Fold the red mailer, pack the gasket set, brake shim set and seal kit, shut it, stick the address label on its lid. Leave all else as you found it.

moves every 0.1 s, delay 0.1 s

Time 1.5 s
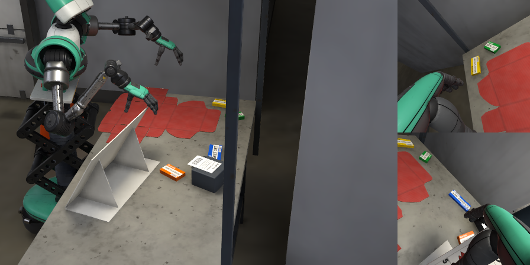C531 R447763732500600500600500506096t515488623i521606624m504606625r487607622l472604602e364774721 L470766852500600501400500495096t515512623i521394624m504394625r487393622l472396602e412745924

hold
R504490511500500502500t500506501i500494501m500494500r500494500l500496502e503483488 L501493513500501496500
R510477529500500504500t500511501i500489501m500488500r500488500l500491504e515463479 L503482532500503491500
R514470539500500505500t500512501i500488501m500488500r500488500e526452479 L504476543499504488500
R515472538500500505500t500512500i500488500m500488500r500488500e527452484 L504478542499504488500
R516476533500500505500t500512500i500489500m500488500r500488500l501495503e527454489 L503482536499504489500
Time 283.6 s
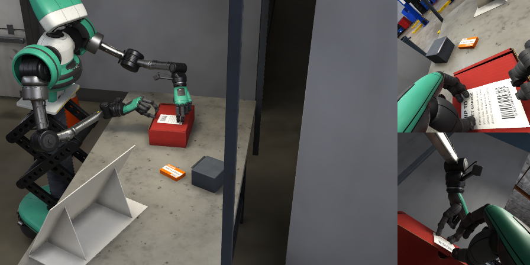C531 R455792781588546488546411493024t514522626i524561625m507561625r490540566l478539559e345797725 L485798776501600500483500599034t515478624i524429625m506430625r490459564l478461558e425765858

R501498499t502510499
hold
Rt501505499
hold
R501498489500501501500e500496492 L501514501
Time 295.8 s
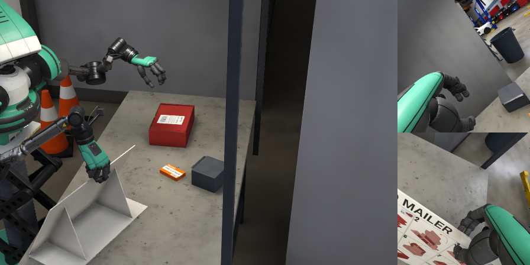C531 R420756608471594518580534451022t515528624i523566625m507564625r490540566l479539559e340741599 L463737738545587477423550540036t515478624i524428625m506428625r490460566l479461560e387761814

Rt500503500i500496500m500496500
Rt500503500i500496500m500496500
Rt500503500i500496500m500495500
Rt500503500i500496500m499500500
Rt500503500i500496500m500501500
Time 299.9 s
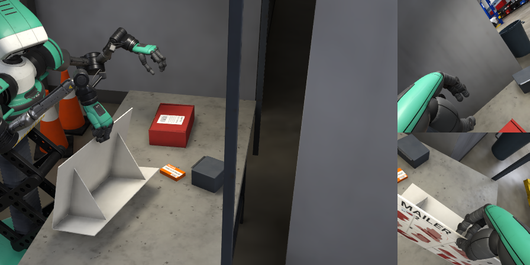C531 R420740644469594516583534456000t516543623i525554624m503555623r490543556l478541551e344727625 L462737774546587480421550535036t515478624i524428625m506428625r490460566l479461560e380761845

B486549518
Rt503533481i497481491m503485491 B487544517
B489536514
Rm502487493 B492528510
Ri498482491m498492497 B495518506
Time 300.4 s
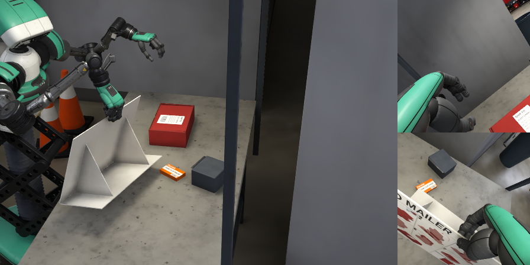C531 R425739676468594513586534461000t514543623i521555625m508554623r490543556l478541551e350727651 L458738809547587483419550530036t515478624i524428625m506428625r490460566l479461560e372761873

Rm497493498
Rm497491496
Rt505533481i494483491m498487493
hold
Rt508532482i495486493m498484492
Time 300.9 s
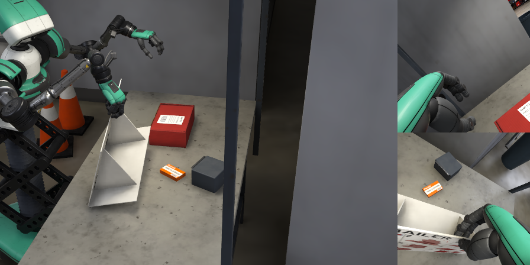C531 R425740681468594513586534462000t511543622i525550623m507558625r490543556l478541551e350727656 L457738814547587484418550529036t515478624i524428625m506428625r490460566l479461560e371761879

hold
Rt511532482i499487493
Ri501487494
hold
Rt512532482i495486493
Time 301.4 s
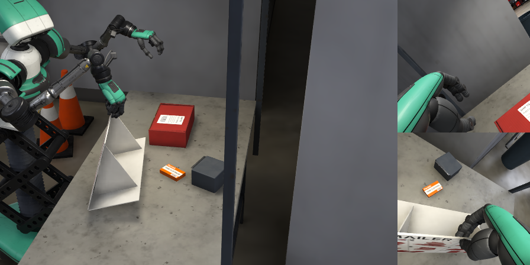C531 R425740682468594513586534462000t510544622i525551623m507558625r490543556l478541551e350727656 L457738814547587484418550529036t515478624i524428625m506428625r490460566l479461560e371761879

hold
R499499501500503500500
R498499501500507500500t513532482m497483491e498494499
R498499501500510500500
R497499501500511500500t514533481m500482489
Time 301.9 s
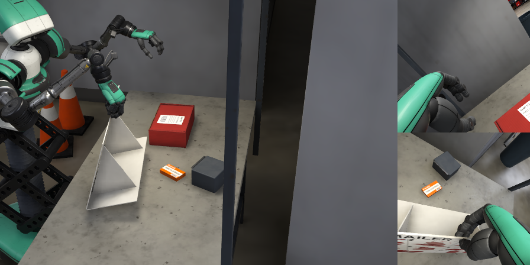C531 R425740682469594515584534459000t509544622i524550623m505558625r490543556l478541551e350726656 L457738814547587484418550529036t515478624i524428625m506428625r490460566l479461560e371761879

R497500501500511500500t515534480m504480488e498495499
R498500502500510500500i495482490m504483489e495491498
R498499502500510500500m502485491
R497499502500511501500t510534480m499486492e498492500
R497499501500511501500t511534480i498485492m501485491
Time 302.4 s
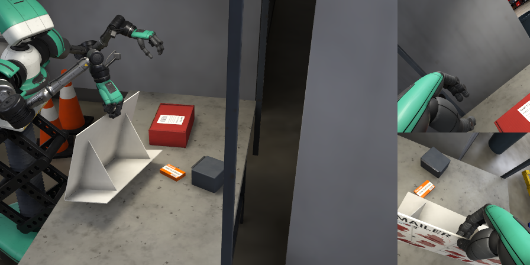C531 R424740683473594520576534444000t513542623i521553624m505556624r490543556l478541551e348723655 L457737814547587484418550529036t515478624i524428625m506428625r490460566l479461560e371761879

R497499501500511500500i499485493m503484490e497494499
R498500501500508500500i501485493m500486492
Rt509534480i502486494m498488494
Rt507533481i499483492
Rt505533481i498481491m497490495
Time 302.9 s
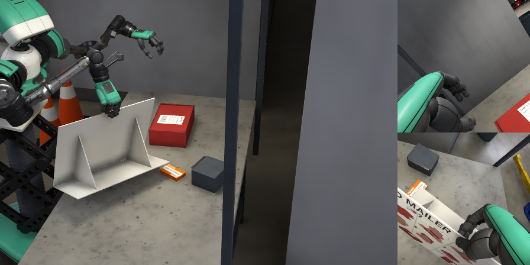C531 R423741683476594524566534433000t518543623i522555625m508555623r490543556l478541551e348721655 L457738814547587484418550529036t515478624i524428625m506428625r490460566l479461560e371761879

Rt506532481i500482492m499488493
Ri504484493m500487493
hold
Rt504532481i502482492m499489494
R500499500500499500500i498480490m498491495
